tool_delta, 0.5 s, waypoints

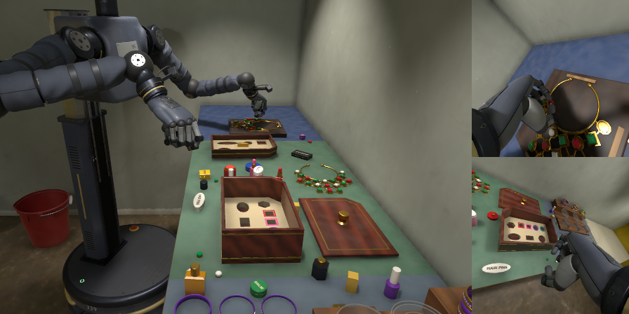R -121 307 755, 4 100 -3, 85 -5 -52, 16, tips 17 25 106, 17 68 108, 6 44 74, -10 40 66, -21 39 60. L 125 452 1554, 3 100 4, -53 5 -85, 3, tips 18 -34 106, 19 -58 108, 7 -45 63, -11 -42 56, -22 -41 51. Base. Camera 1290, 1 39 92, 100 -2 0

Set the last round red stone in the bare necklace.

R500500500500500500501t500500500i500500500m500500500r500500500l500500500 L452488524500499485497t500498499i500504497m500500500r500500500l501501501 B500500500
